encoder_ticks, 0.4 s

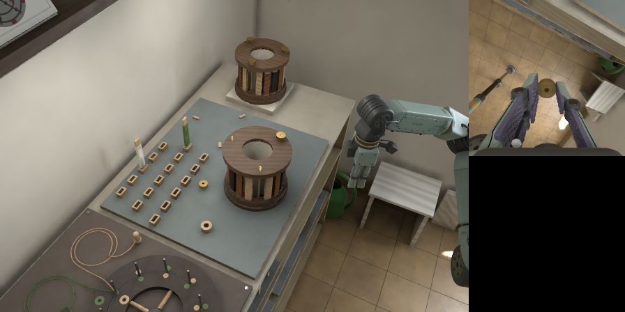R joints 48 117 -58 102 -54 112 -160, 598 83 976, 0 0 -100, 75 -66 0, 25. Torso joints 468. Base. Camera 175 868 1916, 54 -43 -72, -63 -78 0
2595,3384,1393,3207,1437,3323,230,25,468,0,0,2048

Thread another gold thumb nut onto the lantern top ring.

2596,3381,1390,3213,1435,3319,231,19,510,0,0,2048
